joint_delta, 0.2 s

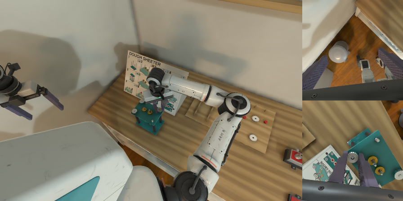R joints 97 58 -88 108 -84 96 -126, 436 -276 178, 0 0 -100, 7 100 0, 26. L joints 131 31 -114 73 123 -99 37, 509 222 348, 0 0 -100, 0 -100 0, 128. Torso joints 392. Base. Camera 44 -180 890, 54 -8 -84, -30 -95 -10

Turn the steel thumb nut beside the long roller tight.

R510500487500503494769474 L500500500501500501500500 B500500500
